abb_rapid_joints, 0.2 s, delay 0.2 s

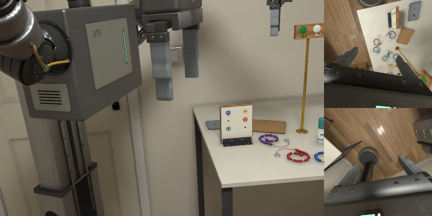R joints -28 141 43 109 -76 42 146, 449 -358 429, 0 0 -100, 0 -100 0, 110. L joints 139 21 -132 86 -74 46 145, 549 260 429, 0 0 -100, 0 100 0, 110. Torso joints 886. Base. Camera 593 -773 536, -37 87 -32, 93 36 -8
T_ROB_R: MoveAbsJ [-27.6,141.3,43.4,108.7,-76.0,42.0,145.6], vmax, fine, tool0;
T_ROB_R: g_MoveTo 110.0;
T_ROB_L: MoveAbsJ [138.9,20.6,-131.9,86.0,-74.0,46.1,144.8], vmax, fine, tool0;
T_ROB_L: g_MoveTo 110.0;
Set_torso [886.5];
Set_base [0.0,0.0,0.0];

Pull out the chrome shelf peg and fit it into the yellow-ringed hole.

T_ROB_R: MoveAbsJ [-27.4,141.1,43.4,109.0,-76.0,42.0,145.7], vmax, fine, tool0;
T_ROB_L: MoveAbsJ [139.1,20.8,-131.7,86.4,-74.0,46.0,145.1], vmax, fine, tool0;
